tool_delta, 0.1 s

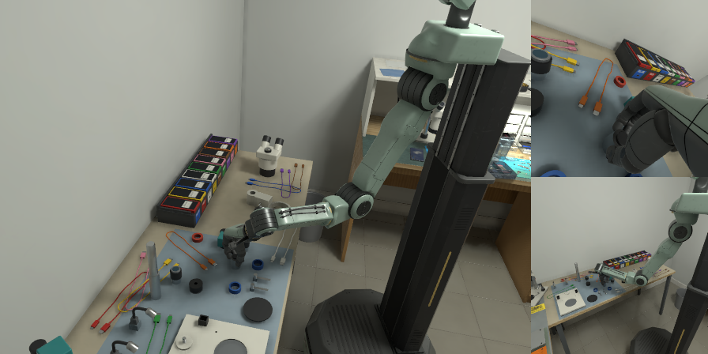R -45 944 1022, 0 100 0, -56 0 83, 27, tips 20 33 148, 28 79 150, 5 81 150, -16 74 146. Base. Camera 1745, 3 52 86, 100 -6 0

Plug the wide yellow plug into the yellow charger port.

R500500500500500500486t500501500i500499500m500500500 B500500500
